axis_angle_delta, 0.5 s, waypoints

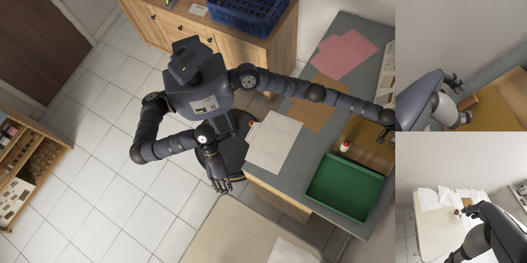R 508 36 1245, 0 0 -100, 100 0 0, 96, tips 15 -12 123, 21 106 124, 4 106 125, -13 107 122, -28 104 102. L 478 809 848, 4 3 -100, -71 -71 -5, 44, tips 15 -17 124, 23 -76 125, 6 -77 125, -10 -40 66, -22 -39 60. Base. Camera 843 177 2454, -40 -16 -90, 19 95 -25

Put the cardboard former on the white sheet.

right position: 0.0 0.0 0.0
left position: 0.0 0.0 -1.5; rotation: 0.86 -0.47 0.22 0.2; gripper: 1.8; thumb: 0.0 -1.4 0.0; index: 0.0 1.5 0.0; middle: 0.0 1.5 0.0; ring: 0.0 0.0 0.0; little: 0.0 0.0 0.0
base: 0.0 0.0 0.0
